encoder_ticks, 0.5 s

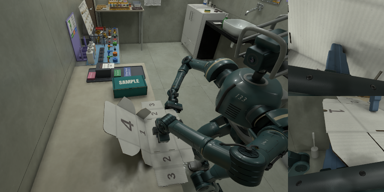R joints 33 72 -73 122 -13 27 -139, 329 -105 771, 18 97 -17, 94 -12 33, 0. L joints 108 28 -116 98 -66 51 -121, 468 30 816, 4 -38 -93, 1 93 -38, 0. Torso joints 247. Base. Camera 637 527 1525, -13 -75 -65, -99 15 2
2426,2867,1219,3431,1901,2358,467,0,3274,2364,730,3166,1291,2623,677,0,247,0,0,2048

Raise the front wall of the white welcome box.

2546,2929,1192,3546,1792,2277,625,0,3261,2362,725,3162,1290,2621,672,0,246,0,0,2048
